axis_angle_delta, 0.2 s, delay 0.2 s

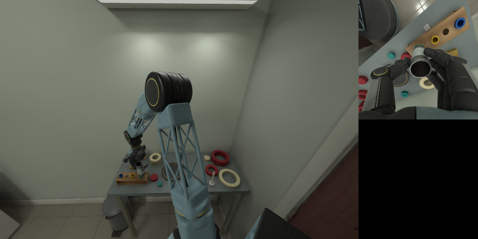R 618 -84 1020, 0 0 -100, 99 14 0, 41, tips 0 -28 176, 30 21 176, 0 36 179, -30 20 176. Camera 4 139 1722, 62 -62 -48, -71 -71 0

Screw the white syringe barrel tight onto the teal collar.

position: 0.0 0.3 0.1; rotation: -0.01 0.01 -1.00 43.9; gripper: 2.6; thumb: 0.0 1.3 -0.4; index: 0.0 -0.1 0.0; middle: 0.0 -2.0 -0.5; ring: 0.0 0.1 0.0
